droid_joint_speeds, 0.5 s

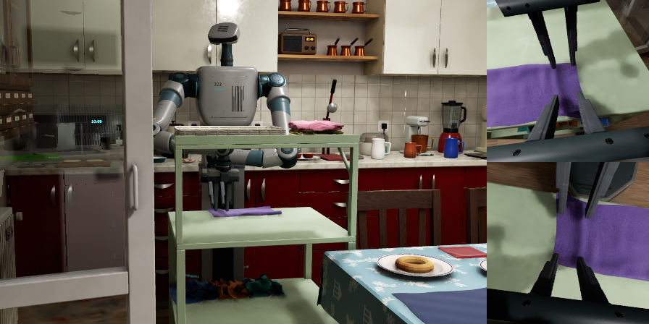R joints 54 25 -77 92 -120 91 -116, 561 -109 835, -6 -4 -100, -1 100 -4, 36. L joints 43 3 -100 107 0 -102 101, 458 -110 838, 67 -3 -75, 0 -100 4, 36. Torso joints 840. Base. Camera 2793 -467 1301, -97 20 -12, 20 98 1

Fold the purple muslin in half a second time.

[-0.02, 0.01, 0.04, -0.09, 0.15, 0.00, -0.10, 0.72, 0.00, -0.05, 0.01, -0.10, 0.02, 0.01, -0.04, 0.72, 0.000, 0.000, 0.000, 0.000]
